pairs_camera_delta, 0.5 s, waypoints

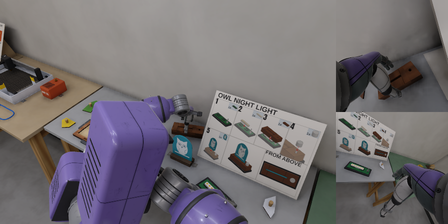R 102 274 693, 3 78 62, 94 -24 26, 96, tips 15 -12 123, 21 106 124, 4 106 125, -13 107 122. L 95 62 1273, 3 78 62, -25 61 -75, 74, tips 15 -3 124, 24 -91 125, 6 -92 126, -10 -40 66. Base. Camera 892, -2 -78 -62

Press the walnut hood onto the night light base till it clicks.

R: position x=+0 y=+0 z=+0 | L: position x=+1 y=+19 z=+16 rotation rx=+0.0 ry=-0.1 rz=-0.1 grip=-20 thumb thumb_x=+0 thumb_y=-11 thumb_z=+0 index index_x=+0 index_y=+12 index_z=+0 middle middle_x=+0 middle_y=+10 middle_z=+0 ring ring_x=+0 ring_y=+0 ring_z=+0 | base forward=+0 left=+0 turn_left=+0.0
